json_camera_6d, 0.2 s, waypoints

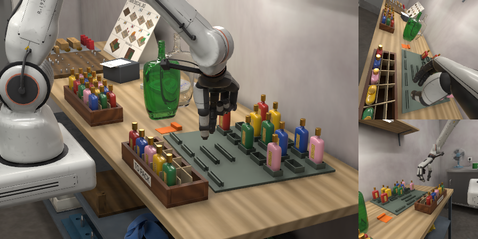R 72 25 1601, -2 94 35, 17 -34 93, 25, tips 21 43 177, 34 90 178, 9 89 178, -14 56 92, -30 56 84. Base. Camera 742, 0 -94 -35
{"arm": {"position": [0.072, 0.025, 1.601], "rotation": [-0.984, -0.079, 0.157, 0.175, -0.337, 0.925], "gripper": 0.025, "thumb": [0.021, 0.043, 0.177], "index": [0.034, 0.090, 0.178], "middle": [0.009, 0.089, 0.178], "ring": [-0.014, 0.056, 0.092], "little": [-0.030, 0.056, 0.084]}, "base": [0.000, 0.000, 0.000]}

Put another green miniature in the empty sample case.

{"arm": {"position": [0.111, 0.011, 1.640], "rotation": [-0.993, -0.048, 0.109, 0.119, -0.350, 0.929], "gripper": 0.025, "thumb": [0.021, 0.044, 0.177], "index": [0.034, 0.090, 0.178], "middle": [0.009, 0.089, 0.178], "ring": [-0.014, 0.057, 0.094], "little": [-0.030, 0.055, 0.085]}, "base": [0.000, 0.000, 0.000]}
